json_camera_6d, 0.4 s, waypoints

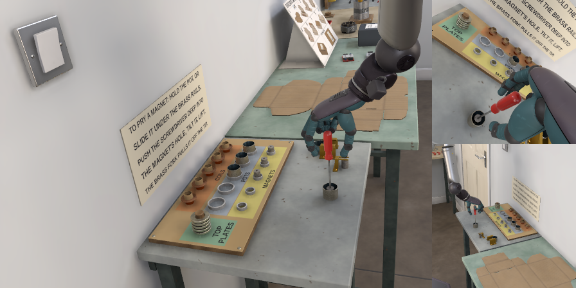R 239 13 905, 9 89 45, -93 -9 36, 43, tips 15 18 124, 24 75 125, 7 75 125, -10 40 66, -21 39 59. Base. Camera 554, -15 -88 -44
{"arm": {"position": [0.239, 0.013, 0.905], "rotation": [-0.360, 0.447, -0.819, -0.929, -0.087, 0.361], "gripper": 0.043, "thumb": [0.015, 0.018, 0.124], "index": [0.024, 0.075, 0.125], "middle": [0.007, 0.075, 0.125], "ring": [-0.010, 0.040, 0.066], "little": [-0.021, 0.039, 0.059]}, "base": [0.000, 0.000, 0.000]}

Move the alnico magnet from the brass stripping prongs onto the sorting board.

{"arm": {"position": [0.261, -0.015, 0.952], "rotation": [-0.159, 0.454, -0.877, -0.983, 0.013, 0.185], "gripper": 0.031, "thumb": [0.015, 0.027, 0.123], "index": [0.024, 0.069, 0.124], "middle": [0.007, 0.069, 0.124], "ring": [-0.010, 0.040, 0.065], "little": [-0.021, 0.039, 0.059]}, "base": [0.000, 0.000, 0.000]}
